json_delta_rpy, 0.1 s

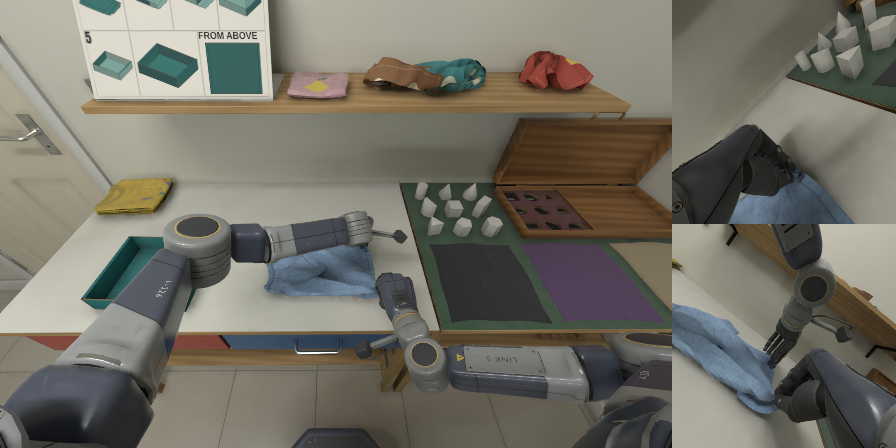R 461 -112 853, 57 8 -82, 81 11 58, 0, tips 14 40 124, 19 50 125, 4 48 126, -13 47 122, -27 49 109. L 627 -84 832, 8 -2 -100, -97 21 -8, 0, tips 12 -39 125, 23 -49 125, 3 -52 126, -12 -47 122, -28 -49 109. Base. Head 0 46. Camera 114 -1 1446, 70 0 -72, 0 -100 0

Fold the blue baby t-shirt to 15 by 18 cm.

{"left": {"position": {"x": 1.1, "y": -0.3, "z": 0.2}}}
